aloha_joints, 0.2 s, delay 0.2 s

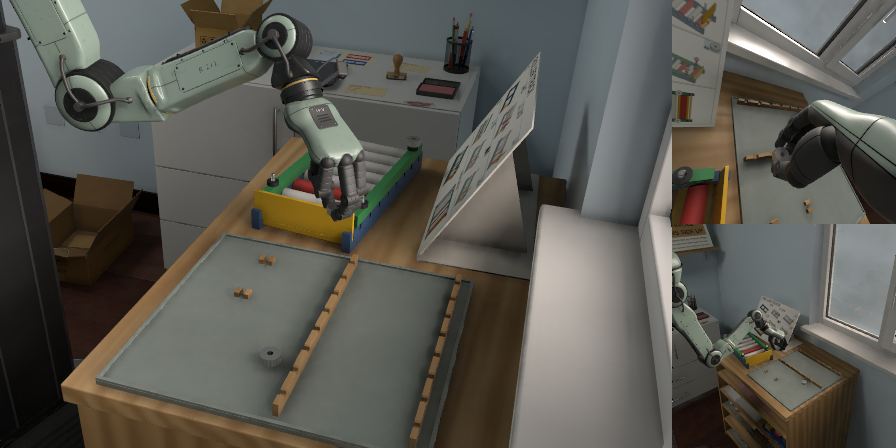R joints -23 14 102 -27 -89 42, 625 147 129, 2 -1 -100, 91 -41 2, 20, tips 20 37 148, 31 76 150, 8 77 150, -13 51 68. Torso joints 758. Base. Camera 1153 -718 668, -45 74 -49, 84 54 4
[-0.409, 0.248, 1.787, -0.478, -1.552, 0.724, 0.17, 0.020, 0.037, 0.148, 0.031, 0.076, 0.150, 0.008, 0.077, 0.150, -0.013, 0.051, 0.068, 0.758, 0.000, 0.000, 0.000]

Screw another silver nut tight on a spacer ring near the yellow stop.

[-0.385, 0.217, 1.835, -0.307, -1.460, 0.464, 0.04, 0.021, 0.053, 0.143, 0.030, 0.069, 0.147, 0.008, 0.069, 0.146, -0.013, 0.050, 0.069, 0.758, 0.000, 0.000, 0.000]
